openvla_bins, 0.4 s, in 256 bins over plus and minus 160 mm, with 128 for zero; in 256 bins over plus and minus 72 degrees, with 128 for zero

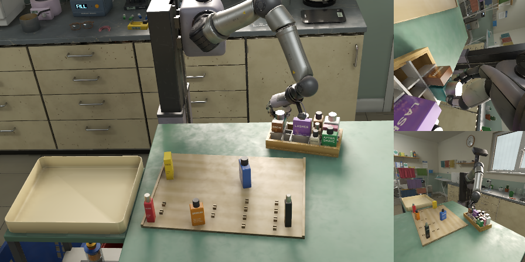R 293 -59 1821, 20 50 84, -94 -14 31, 30, tips 13 18 104, 20 60 106, 5 60 105, -8 35 51. Base. Camera 1102, -8 -82 -57

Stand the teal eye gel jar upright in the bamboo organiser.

129 142 138 128 128 128 47 128 128 128 128 128 128 128 128 128 128 128 128 128 128 128
